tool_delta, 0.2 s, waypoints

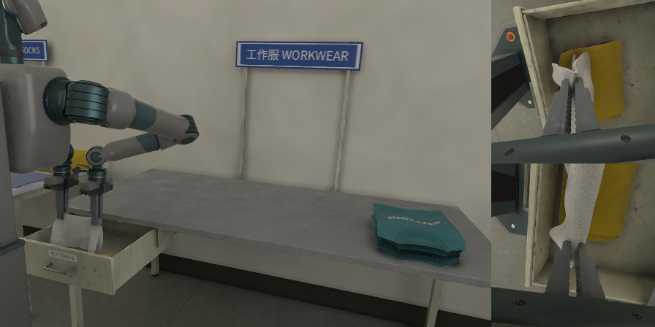R -554 530 1221, -3 100 -7, 28 8 96, 9. L -711 530 1266, -2 100 -8, 28 8 96, 7. Base. Camera 1375, 1 22 98, 100 -5 0

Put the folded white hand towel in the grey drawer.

R499495517500500500496 L500495517500500500497 B500500500
